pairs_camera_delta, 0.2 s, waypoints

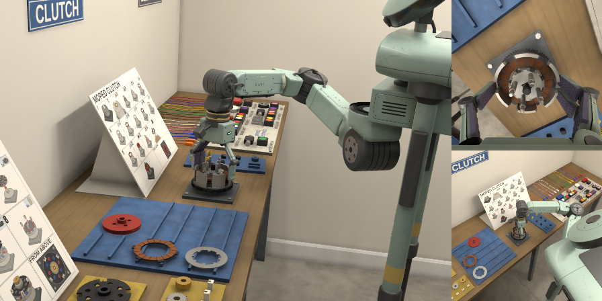R -31 58 1526, -7 95 31, -77 -25 59, 106. Base. Camera 1426, 6 -94 -32

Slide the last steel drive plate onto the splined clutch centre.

position x=+0 y=-4 z=-1 | base forward=+0 left=+0 turn_left=+0.0
